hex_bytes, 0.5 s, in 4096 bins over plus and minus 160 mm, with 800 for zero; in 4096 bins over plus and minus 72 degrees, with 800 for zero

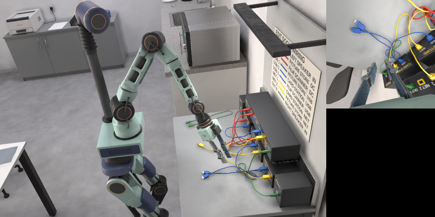R 160 1022 1061, 40 86 -32, 64 -1 77, 31. Base. Camera 1160, -8 55 83, 99 13 0

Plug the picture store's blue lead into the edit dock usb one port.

9217317AFA0F849B9CC6C800800800
